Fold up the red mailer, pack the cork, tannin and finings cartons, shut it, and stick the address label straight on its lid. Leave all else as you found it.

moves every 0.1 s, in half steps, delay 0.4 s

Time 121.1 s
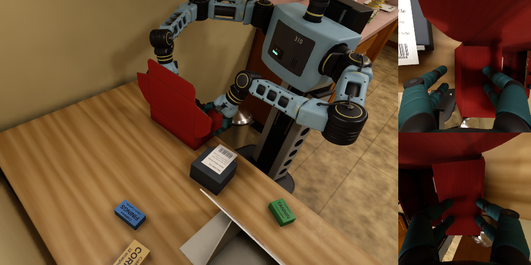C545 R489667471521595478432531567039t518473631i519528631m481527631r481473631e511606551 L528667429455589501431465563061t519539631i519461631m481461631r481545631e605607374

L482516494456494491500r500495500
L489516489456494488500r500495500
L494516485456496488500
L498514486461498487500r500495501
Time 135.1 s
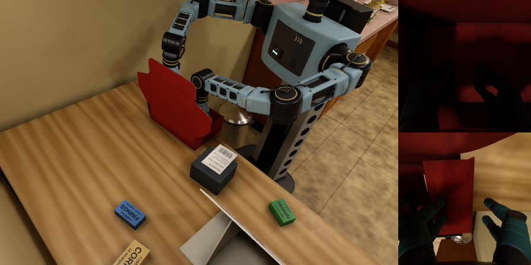C545 R483668476493600503426492567068t518458631i519542631m481542631r481457631e511601546 L516688448498600497426500567037t519526631i519473631m481473631r481527631e576618404

R498506499488502493500t500504500i500496500m500495500r500506500
R497510498473502486500
R497514498465502480500t500505500m500495500
R496514499462502480500t500502500i500497500m500496500r500504500
R497514498462502480500t500508499i500487499m500487499r500513499
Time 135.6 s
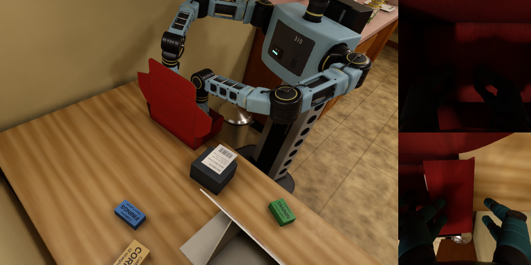C545 R483668477493600503426493567068t518458631i519542631m481542631r481458631e511601546 L516688448497600497426500567037t519526631i519473631m481473631r481527631e576618404

R495514496462502483500t500514497i500478496m500479496r500522496
R494512488465504493500t500499500i500501500m500502500r500499501
R496514479468508508500t500494501m500507501r500493501
R498512470473510522500m500512501r500487501
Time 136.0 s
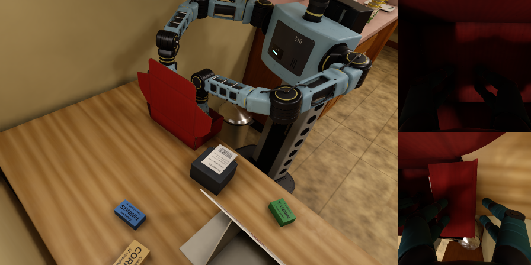C545 R483670476503599486427512567059t518463631i519538631m481537631r481463631e512605553 L516688448497600497426500567037t519526631i519473631m481473631r481527631e576618404

R500510467476512530500m500506500r500490501e507498523
R496512469484510536500m500502500r500494501e505494517
R494512472491508541500r500497501e502496507
R493514477497506543500r500500501
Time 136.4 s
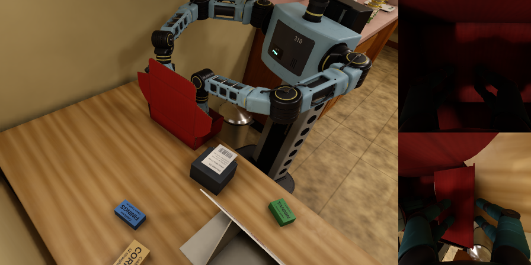C545 R482672474508593465430530564048t518466631i519531631m481531631r481470631e513608559 L516688448498600497426500567037t519526631i519473631m481473631r481527631e576618404

R490516477501506544500r500504501
R488518480503504545500r500506501
R484516482505504542500r500508500
R487514487504502531500r500510500
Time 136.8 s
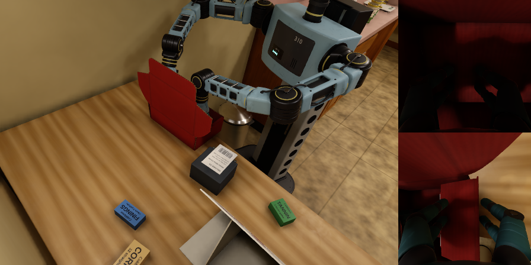C545 R481673469488588455428523566056t518464631i519536631m481537631r481457631e515608563 L516688448497600497426500567037t519526631i519473631m481473631r481527631e576618404

Rr500511500
Rr500512500
Rr500512500
R494504498r500513500 Lm500499501
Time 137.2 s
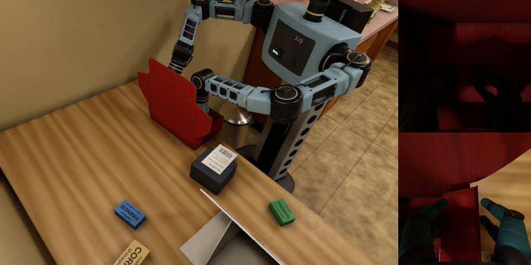C545 R479675466465583456426505567057t518464631i519536631m481536631r481456631e514609562 L516688448497600497426500567037t519526631i519473631m481473631r481527631e576618404

Rr500514500
R493504499t500505500i500495500m500495500r500505501
R492510501499502504500r500501501
R489514501498502506500t500505500i500495500m500495500r500501500 Lr500501501
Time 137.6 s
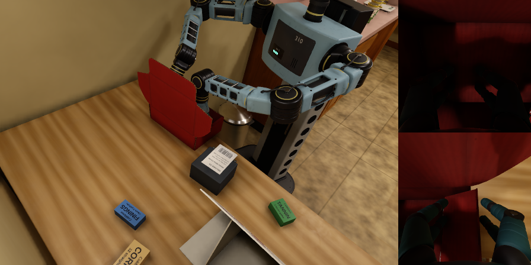C545 R479675465460581456426500567057t518464631i519536631m481536631r481458631e514610561 L516688448497600497426500567037t519526631i519473631m481473631r481527631e576618404

R490520500497502508500t500505500i500495500m500495500r500501500
R492518501497502508500t500505500i500494500m500495500r500501500 Lm500499501
R494518501497502508500t500505500i500494500m500495500r500501500
R494516501496500505500t500505500i500494500m500495500
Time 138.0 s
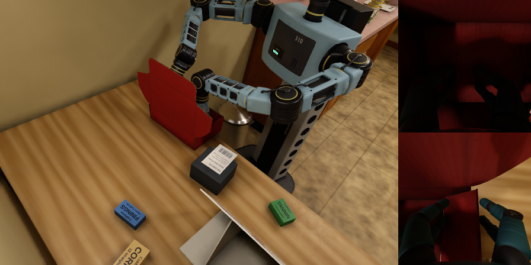C545 R478675465460580456426500567050t518467631i519533631m481534631r481458631e514610561 L516688448497600497426500567037t519526631i519473631m481473631r481527631e576618404

R494514501496500505500t500506500i500494500m500495500
R494512501t500506500i500494500m500495500
R497508500498500503500t500501500i500494500m500495500
R497506500i500494500m500495500
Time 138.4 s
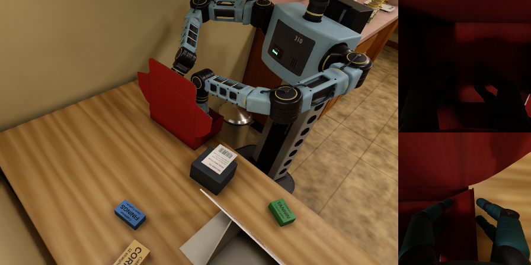C545 R477678465457578455427499568039t518473631i519527632m481528631r481456631e514612561 L516688448497600497426500567037t519526631i519473631m481473631r481527631e576618404

R497506500499500502500i500494500m500495500
R497506500i500494500m500495500
R497506500i500494500m500495500
R497506500499500502500i500499500m500495500 Lr500502501
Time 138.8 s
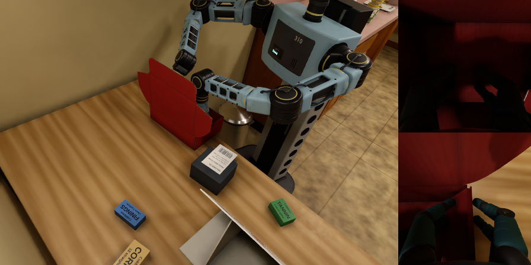C545 R476680465456576453426499568028t518477632i519521632m481523631r481457631e515613562 L516688448497600497426500567037t519526631i519473631m481473631r481527631e576618404

R497506500i500500499m500495500
R497506500m500495500
Rm500495500 Lm500499502
R497504500m500497500
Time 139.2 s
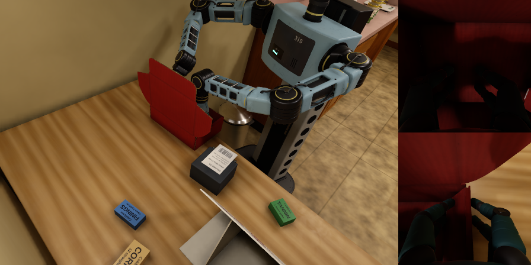C545 R476681465455575452426499568023t518476631i519515632m481517631r481457631e515614562 L516688448497600497426500567037t519526631i519473631m481473631r481527631e576618404

Rt500511497i500486495m500487494r500516499
Rt500520492i500473486m500475485r500532494
R498502499t500526488i500466478m500467477r500541488
R502500497t500522490i500472481m500471479r500530490
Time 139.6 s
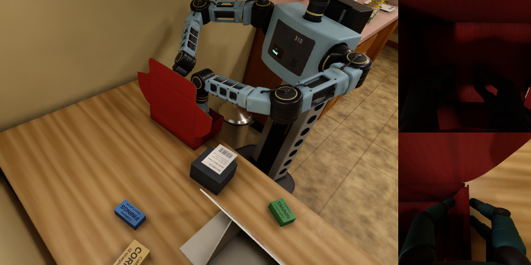C545 R475681466455575452426499568023t518476631i519515631m481512631r481457631e515614562 L516688448497600497426500567037t519526631i519473631m481473631r481527631e576618404

Rt500520491i500474483m500472481r500519494
Rt500517492i500478485m500475483 Lm500500501r500503502
L502518497499500504500
Lr500504502
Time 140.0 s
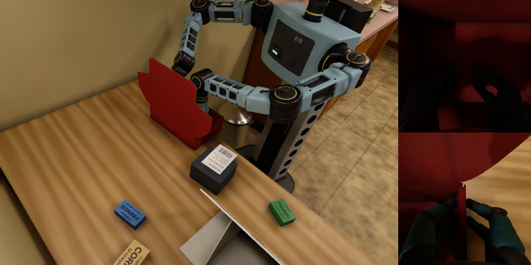C545 R474682466454575452426499568008t518482629i519506628m481506629r481478629e515614562 L516688448498600497426500567037t519526631i519473631m481473631r481527631e576618404

Lm500501501
hold
hold
L504506495r500505501
R504498495498502499500m500476483r500514494 L500496490498502503500m500502501
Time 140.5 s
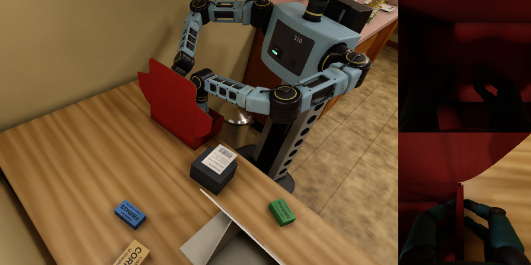C545 R474682466454575452426498568003t518484628i519504627m481504628r481484628e515614562 L515688449498600497426500567037t519526631i519473631m481472631r481526631e576618404

R492498491498512499500 L480494474498512503500r500505501
R477498487500524500500 L456494455498522503500
R464498484499532502500 L439496445499530502500r500499499
R463498486499532502500t500515494i500481489m500481488r500512495 L438498443499530502500m500499499r500497499
R475498490499524502500t500516494i500480488m500480487r500515494 L455498460500522503500
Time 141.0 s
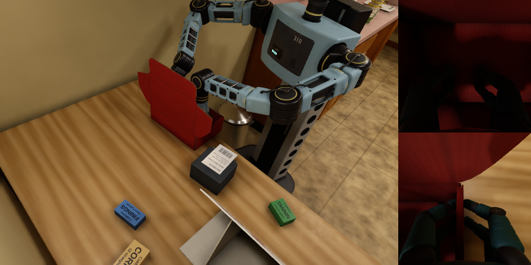C545 R474682466454575452427499568003t518484628i519504627m481503628r481484628e515614562 L515687448497600497426500568037t519526631i519473631m481473632r481528632e577618403

Rt500517493i500478486m500478486r500517493 L479498478500512503500
Rt500515494i500481489m500482489r500514495
Rt500510496i500488493m500488493r500507497
Rt500512495i500486492m500487492r500509496
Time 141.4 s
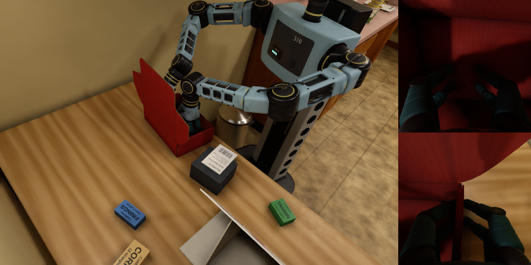C545 R468682463447575460439499580003t518484628i519504627m481502627r481482628e514616557 L505687439497600497438500579037t519526631i519473631m481473632r481529631e575617406

Rt500514495i500483490m500483490r500513495
Rt500517493i500480487m500480487r500517493
R503498500t500518492i500479486m500479486r500519492 L506498499
hold
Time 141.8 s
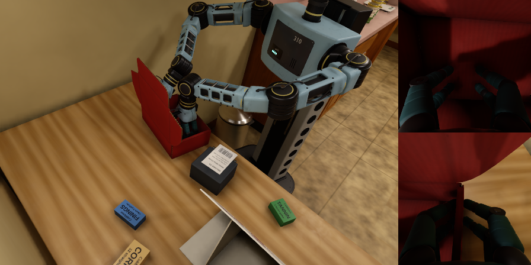C545 R467682463445575462442499582004t518484629i519504627m481502628r481482628e514617555 L503687437496600498441500581037t519526631i519473631m481473631r481528631e574617407

hold
Rt500512495i500486492m500487492r500511496
R503498500t500510496i500488494m500489494r500508497
hold
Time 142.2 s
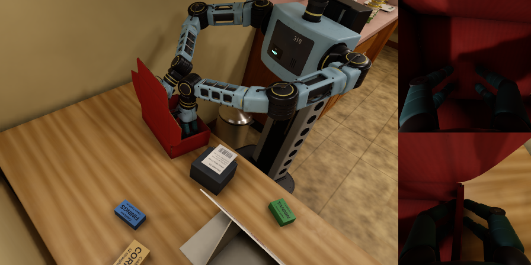C545 R467682463445575462442499582003t518484629i519504627m481502628r481482628e514617555 L503687437496600497441500581037t519526631i519473631m481473631r481528631e574617407

Rm500489494
R504498498500502500500t500509497i500489494m500490495r500508497 L502500497500502500500
R507500498499504502500i500490495m500492496r500507497 L503504492500504500500
R509504495496506505500t500508497i500491495r500506497 L501508488500506500500
R511506493495508506500t500503499i500498499m500499499r500495501 L500512487500506500500
R509508492495508506500m500500499r500494502 L500512487500506500500
R509512492498506506500m500498499r500496501 L500514487500506500500
R508514493498504506500t500509498i500489496m500489497r500501501 L498516486499506502500
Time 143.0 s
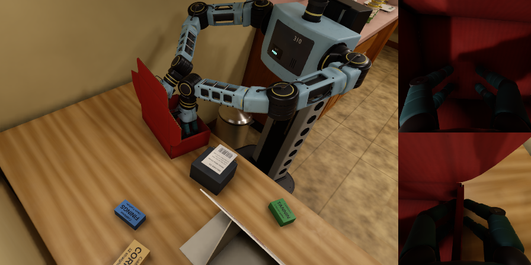C545 R467682463445575463443499582004t518484629i519504628m481503628r481482628e514617555 L504687437496600498442500581037t519526631i519473631m481473631r481528631e574617407

R507516495496502505500t500509498m500488496r500503500 L500516487r500498500
R505516497496500505500r500502500 Lr500497500
Rm500489496 Lm500497501r500496500
Rm500488494 Lm500496502r500495500
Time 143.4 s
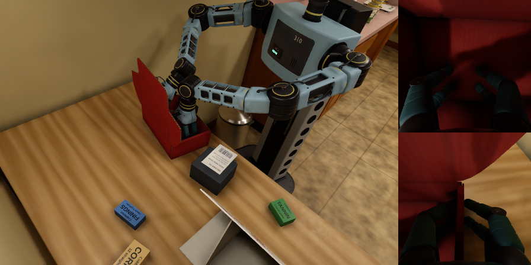C545 R468683463440571463447499585006t518484629i519506628m481505629r481478629e514619554 L503688436496600498445499584037t519526631i519473631m481474630r481529631e575617407

Rr500499500 Lm500495502r500494500
R505516494 Lr500493500
Rt500508497 Lm500494502
Lm500493502r500492500
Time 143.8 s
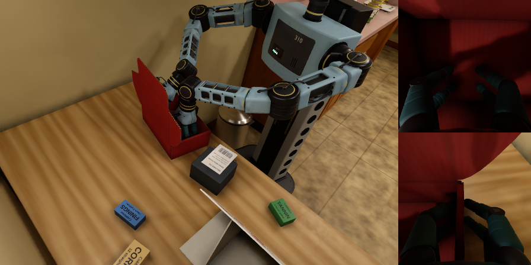C545 R468683463438569463448499585005t519484630i519505629m481505630r481480629e514620554 L503688435496600499447499584037t519526631i519473631m481476630r481530631e575618407

Lr500492500
Rt500504499i500495498m500494498 Lm500492502r500491500
Rt499500500i500499500m500499500 Lm500492503r500491500
Rt500498500i500502500m500502500r500498500 Lr500491500
Rt500496500i500504500m500504500r500495500 Lm500492503r500490500
Rt500489500i500517500m500516500r500489501 Lm500491502
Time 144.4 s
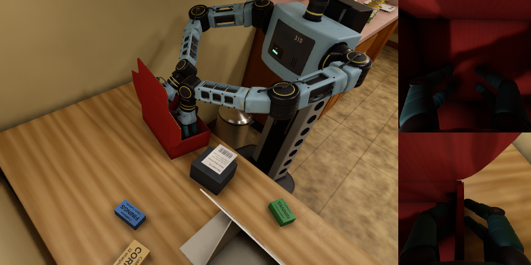C545 R468683463438569463448499585005t519484630i519505629m481505629r481479629e514620553 L503688435496600499446499584037t519526631i519473631m481475630r481530631e575618407

Rt500491501i500521501m500522500r500492502 Lr500491499
Ri500517501m500518500r500497502 Lm500490502
Ri500508501m500509500r500503501 Lr500491498
Rm500502500 Lm500489502
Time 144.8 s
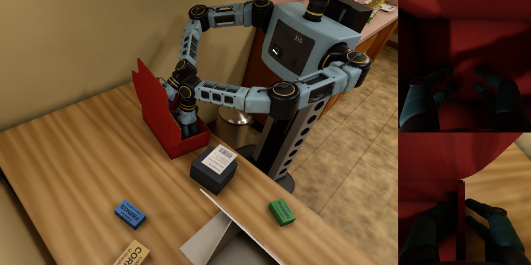C545 R469683462440570462447500585016t519479630i519512630m481511630r481474629e514620553 L503688435496600499446499584037t519526631i519473631m481475631r481528632e575617407

Rr500502500
Lm500488502
Lm500487502r500499500
Lm500486502r500501500
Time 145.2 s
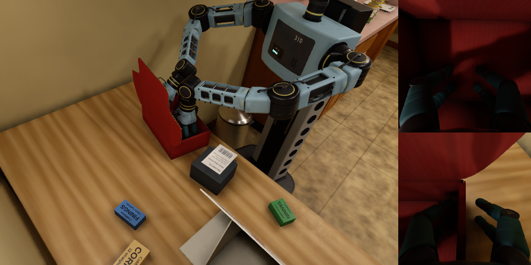C545 R469683462440571462446500584038t519473631i519527631m481528631r481472631e514620554 L503688435496600498446499584037t519526631i519473631m481476631r481524631e575617407

Lm500486503r500503501
Lm500485503r500504501
Lr500505501
Lm500484503r500507501
Lr500508502
Lm500483503r500508502
Lm500482503r500509502
hold
Lm500482503r500509502
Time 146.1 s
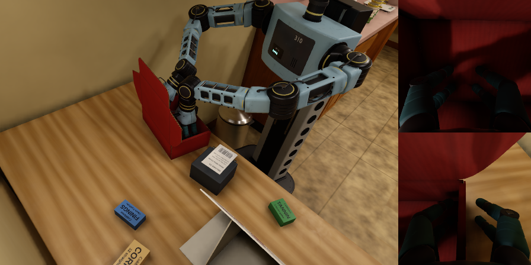C545 R469683462440571462446500584038t519473631i519527631m481527631r481473631e514620554 L503688435497600498446500584037t519526631i519473631m481476630r481522630e574617407

L501502493
L501478488500502503500
L501446488
L503412492500502503500m500499499r500498499
R501504498500504503500e497498490 L505396494m500511498r500496499
R502488497507504495500 L507396491m500513498r500496499
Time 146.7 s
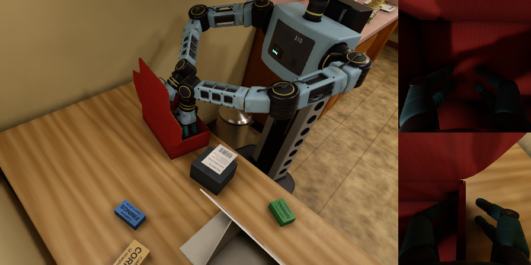C545 R469683462440571462447500584038t519473631i519527631m481527631r481473631e514620554 L503687434497600498446500584037t519526631i519473631m481469633r481530632e574617407

R506470499511504486500 L518414471m500510498r500497499
R515450504517504478500 L535442446501500498500
R525442510519502472500 L552468421
R530446514522500466500 L563484407501500496500
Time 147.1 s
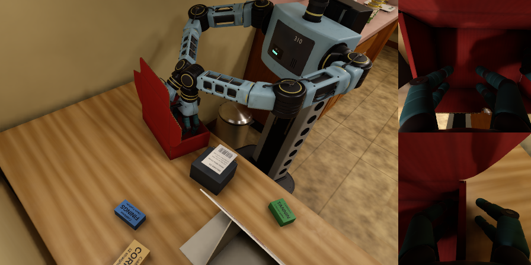C545 R469683462441572463447500585038t519473631i519527631m481527631r481473631e514619554 L504673433495600498447499585037t519526631i519473631m481465633r481529632e576611403

R530454514523500465500 L565494401m500501500
R527458514523500462500 L565496398501500496500
R530460511523500462500 L553498417
R532462505523500462500 L532498449
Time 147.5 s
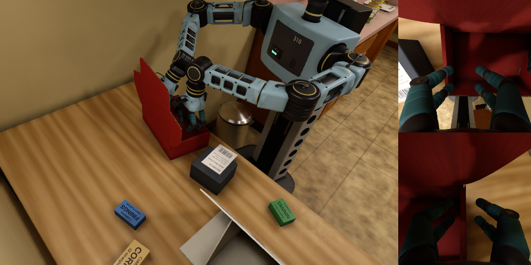C545 R471676463451582472449498586038t519473631i519527631m481527631r481473631e512613552 L509663423495600498447499585037t519526631i519473631m481472631r481527631e581606394

R541466487522498466500 L516500480
R551470461519500469500
R561476439517500472500
R565478427515500474500
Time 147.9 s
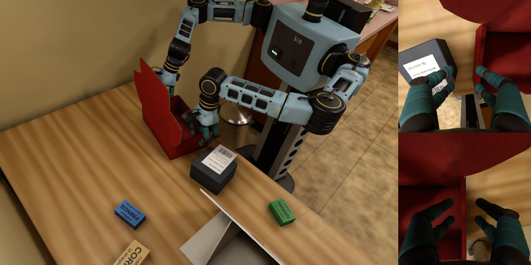C545 R476669466470594484448498586038t519473631i519527631m481527631r481473631e511608549 L519663407496600499447499585037t519526631i519473631m481473631r481527631e592605382

R557482438513500480500
R535488462
hold
hold
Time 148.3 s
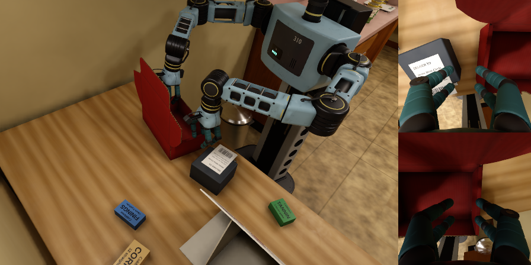C545 R485664459488599495448498585038t519473631i519527631m481527631r481473631e511606538 L520663406497600498447500585037t519526631i519473631m481473631r481527631e594605381

R502500504
hold
hold
R502500501 L502500501
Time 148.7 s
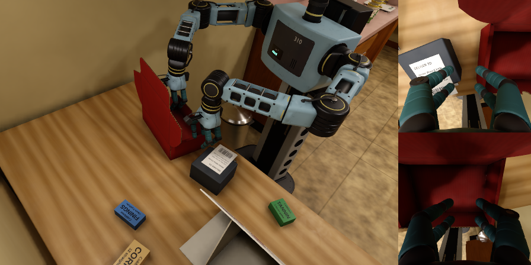C545 R491663452495600500448498585038t519473631i519527631m481527631r481473631e512605527 L520663406497600498447500585037t519526631i519473631m481473631r481527631e594605381

hold
Re501490496 Le498496503
R502500501 L502500501
R502500501e501482496 Le496484505
Re502482494 L502502501e498482503
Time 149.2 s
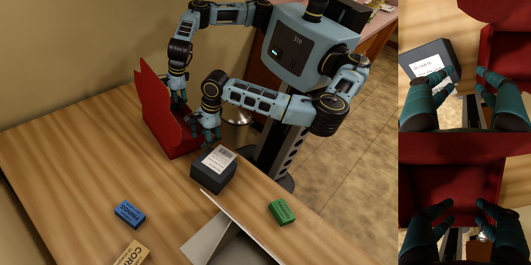C545 R491663452495600500448498585038t519473631i519527631m481527631r481473631e512605527 L520663406497600498447500585037t519526631i519473631m481473631r481527631e594605381

R502500501e502476494 Le496474505
Re502476494 Le496474505
Re502476494 Le496474505
Re502480494 Le498478506
